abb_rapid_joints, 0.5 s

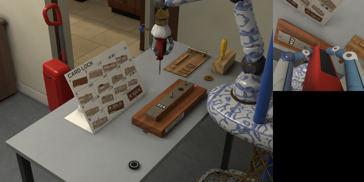R joints -9 14 15 96 -6 70 116, 466 152 275, 1 -2 -100, -1 -100 2, 38, tips 0 -23 145, 25 15 146, -26 14 146. Torso joints 581. Base. Camera -427 1508 1151, 50 -66 -56, -79 -61 0
MoveAbsJ [-8.8,14.1,15.2,95.8,-5.6,70.5,116.0], vmax, fine, tool0;
g_MoveTo 38.3;
Set_thumb [0.0,-22.9,145.0];
Set_index [25.2,14.8,145.5];
Set_middle [-25.8,13.9,145.9];
Set_torso [580.8];
Set_base [0.0,0.0,0.0];

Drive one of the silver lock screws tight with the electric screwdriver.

MoveAbsJ [-20.0,14.7,22.5,95.5,-7.0,70.6,117.1], vmax, fine, tool0;
g_MoveTo 23.3;
Set_thumb [0.0,2.1,131.9];
Set_index [-12.6,-2.7,121.5];
Set_middle [14.1,-5.1,118.9];
Set_base [0.0,-0.1,0.0];
